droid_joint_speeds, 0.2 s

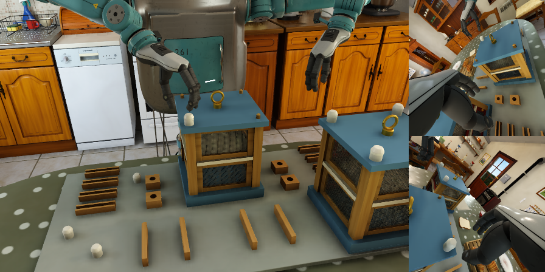R joints 128 38 -124 105 82 -25 35, 561 -90 309, 18 15 -97, 72 65 23, 48, tips 15 14 125, 21 77 125, 4 77 126. L joints 126 76 -113 116 106 -55 -15, 449 288 286, 0 0 -100, -64 77 0, 60, tips 15 -9 125, 21 -84 126, 4 -84 125. Torso joints 300. Base. Camera 1233 -149 591, -87 14 -48, 17 98 -3

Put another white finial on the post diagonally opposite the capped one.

[-0.25, 0.43, 0.06, 0.00, -0.27, -0.24, 0.01, 0.52, 0.000, 0.000, 0.000, 0.000, 0.000, 0.000, 0.000, 0.000, 0.000, 0.00, 0.02, 0.00, 0.00, 0.01, -0.01, -0.02, 0.37, 0.000, 0.000, 0.000, 0.000, 0.000, 0.000, 0.000, 0.000, 0.000, -0.001, 0.000, 0.000, 0.00]
